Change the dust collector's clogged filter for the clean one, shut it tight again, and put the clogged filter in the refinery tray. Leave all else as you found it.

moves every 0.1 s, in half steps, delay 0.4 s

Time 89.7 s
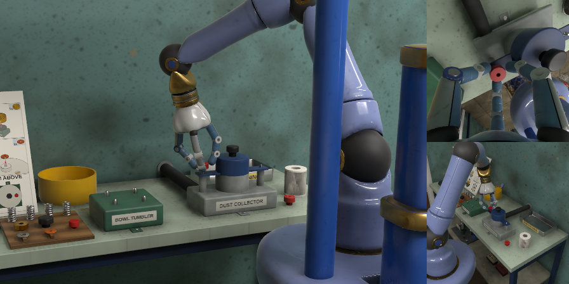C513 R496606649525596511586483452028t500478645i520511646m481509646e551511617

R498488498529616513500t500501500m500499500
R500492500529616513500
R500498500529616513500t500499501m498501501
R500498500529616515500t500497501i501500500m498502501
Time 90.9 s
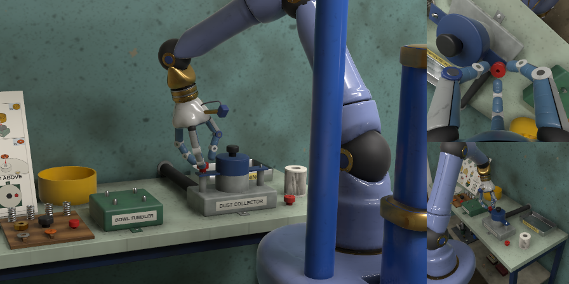C513 R496603649525596511411527463033t500476646i522512647m479512647e546508607

R500500500529616515500
R502500500529616515500
R502500500529616513500
R500500500529616513500
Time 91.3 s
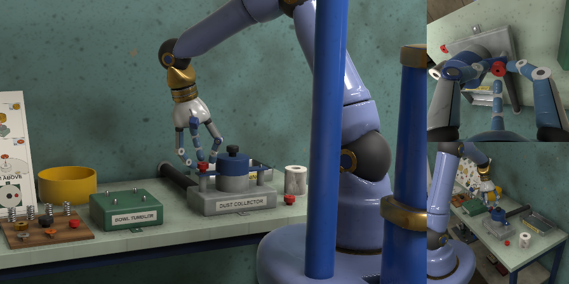C513 R496603649525596511415517549034t500475647i522512647m478512646e544507604

R500500500529616515500
R500498500529616515500
R500498498529616513500
R500500500529616513500
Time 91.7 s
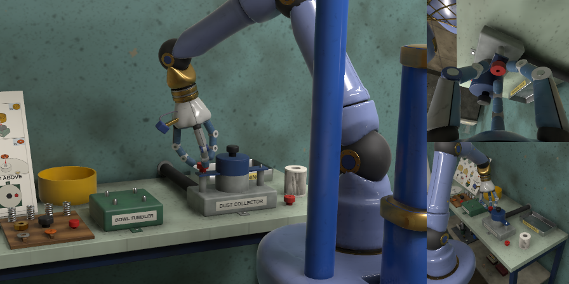C513 R496603649525596510482494598034t500475647i522512647m478512646e543507602

R500502500529616515500
R500504500529616513500
R500506500529616513500
R502510500529616513500
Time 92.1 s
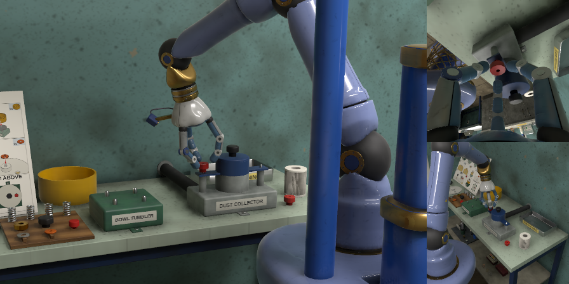C513 R496603649525596510563476574034t500475647i522512647m478512646e541507599

R502514500527608512500t500503500i498499500m502499500
R502510500517568508500t500505500i496498500m504498500e487504487
Rt500505500i496498500
R500498500t500504500i496498500m504498500
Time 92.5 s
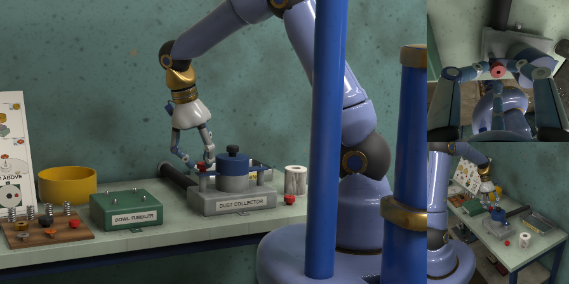C513 R496604649525596510597476494034t500475647i522512647m478512646e539508597

R500498500500500500500t500502499i498499499m502499499
R500500500t500505498i494496497m505497498
Rt500508496i490494494m509495495
Ri490494495
